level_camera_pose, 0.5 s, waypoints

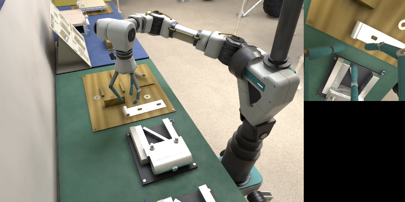R -98 600 696, 0 100 0, 96 0 28, 53, tips 0 -31 200, 28 16 200, -31 18 200. Base. Camera 730, 0 66 75, 100 0 0
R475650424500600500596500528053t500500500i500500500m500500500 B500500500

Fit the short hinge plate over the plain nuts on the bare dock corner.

R471664432500600500593500536040t500504500i495498500m508495500
